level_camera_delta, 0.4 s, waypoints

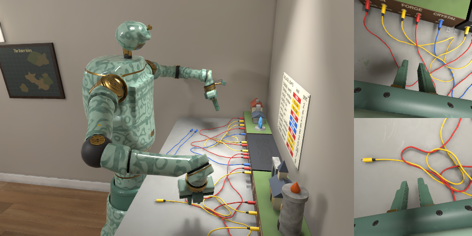R 33 571 669, -4 91 42, 99 -1 12, 21. L 225 474 1367, 33 94 -7, -21 0 -98, 21. Base. Camera 641, -2 36 93, 100 5 0

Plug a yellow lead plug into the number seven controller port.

R448505535500429500500 L500500500 B500500500
